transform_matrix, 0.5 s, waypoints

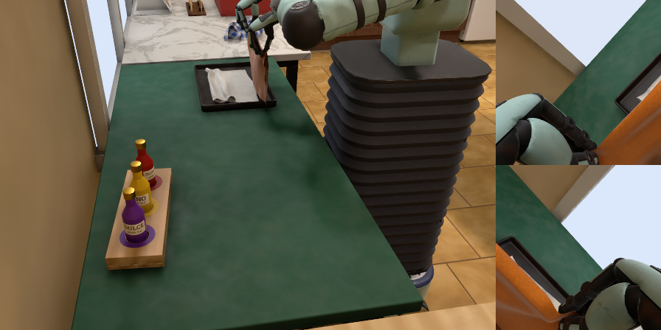R 405 -217 194, 1 0 -100, 100 8 1, 0, tips 12 28 105, 21 37 104, 3 39 106. L 390 -3 194, -1 1 -100, -100 -9 1, 0, tips 13 -28 104, 18 -37 104, 6 -36 104. Base. Camera 538 1165 604, -8 -83 -55, -100 10 0
right matrix: -0.078 0.997 0.005 0.405 0.997 0.078 0.005 -0.217 0.004 0.006 -1.000 0.194; gripper: 0.000; thumb: 0.012 0.028 0.105; index: 0.021 0.037 0.104; middle: 0.003 0.039 0.106
left matrix: 0.086 -0.996 -0.007 0.390 -0.996 -0.086 0.010 -0.003 -0.011 0.006 -1.000 0.194; gripper: 0.000; thumb: 0.013 -0.028 0.104; index: 0.018 -0.037 0.104; middle: 0.006 -0.036 0.104
base: 0.000 0.000 0.000

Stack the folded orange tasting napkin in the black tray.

right matrix: -0.065 0.998 0.003 0.382 0.998 0.065 0.004 -0.332 0.003 0.003 -1.000 0.194; thumb: 0.015 0.046 0.099; index: 0.017 0.030 0.100; middle: 0.004 0.032 0.102
left matrix: 0.071 -0.997 -0.002 0.370 -0.997 -0.071 0.001 -0.116 -0.001 0.002 -1.000 0.194; thumb: 0.014 -0.042 0.099; index: 0.016 -0.028 0.099; middle: 0.004 -0.032 0.102
